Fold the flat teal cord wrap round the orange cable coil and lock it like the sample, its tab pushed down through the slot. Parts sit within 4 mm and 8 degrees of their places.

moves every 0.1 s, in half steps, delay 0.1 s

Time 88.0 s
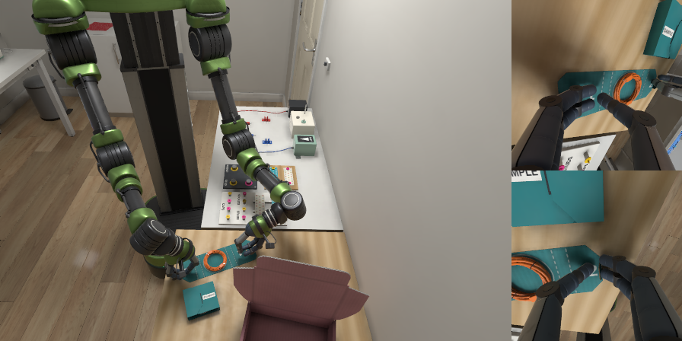C543 R452726367496600498407495462008t500487645i512512647m488512647e392666435 L502722387457588482418453467001t500509644i512491645m488491645e493677474

L548504520504500488500
L536510516
L522518512502500494500
L514520508
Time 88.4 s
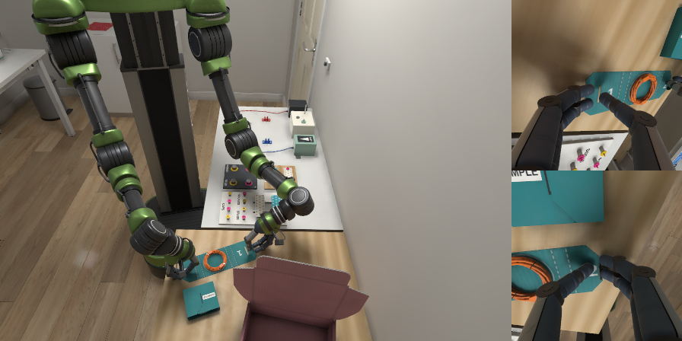C543 R452726367496600498407495462008t500487645i512512647m488512647e392666435 L510723390462591484416459466007t500513646i512488646m488488646e495676475

L508520504
L502518502
L500512500
hold
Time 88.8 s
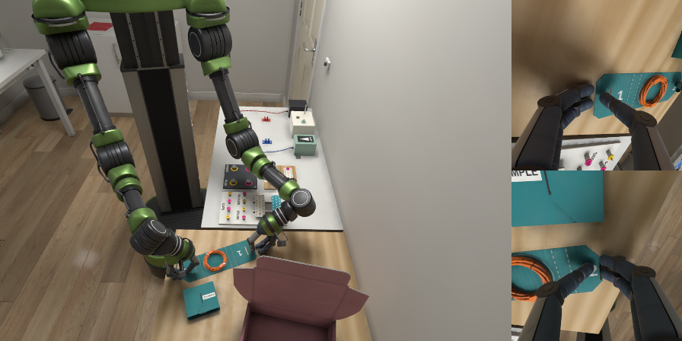C543 R452726367496600498407495462008t500487645i512512647m488512647e392666435 L511726391463592485415460466007t500513646i512488646m488488646e495676474

hold
hold
L492500498i500498501m500498501
L488500498
L486500496i500497502m500497502
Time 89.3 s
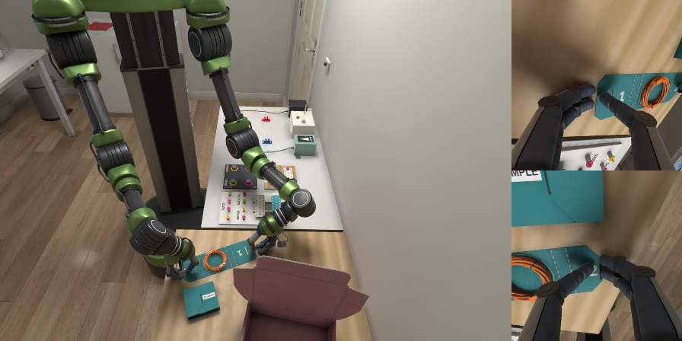C543 R452726367496600498407495463008t500487645i512512647m488512647e392665435 L511726391463592485415460465006t500513646i512489646m488489646e495676474

Rt500495503 L484500496
L482500496
L482502496
Rt500495502 L486502496i500498501m500498501
